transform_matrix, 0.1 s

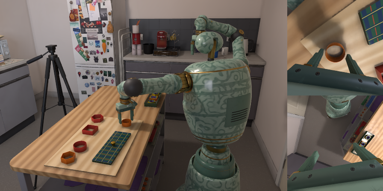R 387 -140 394, 0 0 -100, 0 100 0, 110. L 303 481 41, 1 0 -100, -8 100 0, 71. Base. Camera -877 953 695, 83 -42 -36, -46 -89 -2
right matrix: -1.000 0.000 -0.004 0.387 0.000 1.000 0.002 -0.140 0.004 0.002 -1.000 0.394; gripper: 0.110
left matrix: -0.997 -0.083 0.006 0.303 -0.083 0.997 0.001 0.481 -0.006 0.000 -1.000 0.041; gripper: 0.071
base: 0.000 0.000 0.000

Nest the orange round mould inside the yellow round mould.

left matrix: -0.997 -0.083 0.006 0.303 -0.083 0.997 0.005 0.481 -0.006 0.004 -1.000 0.034
